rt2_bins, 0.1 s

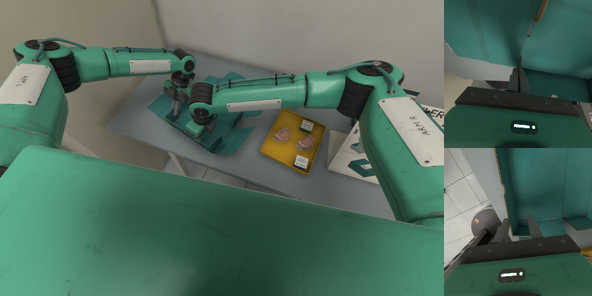R 451 163 96, 6 12 -99, 92 -38 1, 40. L 557 314 51, -46 19 -86, -40 -92 1, 2. Base. Camera 117 15 687, 44 9 -89, 21 -98 0

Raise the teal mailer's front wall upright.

0 128 128 116 128 128 128 162 130 127 127 132 135 128 255 128 128 128
